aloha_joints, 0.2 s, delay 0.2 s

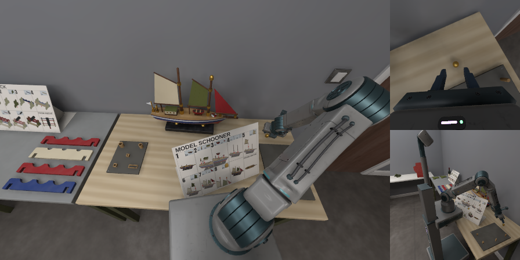R joints 62 50 24 110 53 -11 105, 503 -382 75, 42 -26 -87, -51 -86 1, 43. Torso joints 595. Base. Head -7 51. Camera -1 140 801, 62 -8 -78, -13 -99 0
[1.081, 0.876, 0.421, 1.918, 0.932, -0.193, 1.831, 0.39, 0.595, 0.000, 0.000, 0.000, -0.129, 0.889]

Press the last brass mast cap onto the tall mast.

[1.099, 0.897, 0.437, 1.915, 0.904, -0.206, 1.840, 0.39, 0.595, 0.000, 0.000, 0.000, -0.129, 0.887]
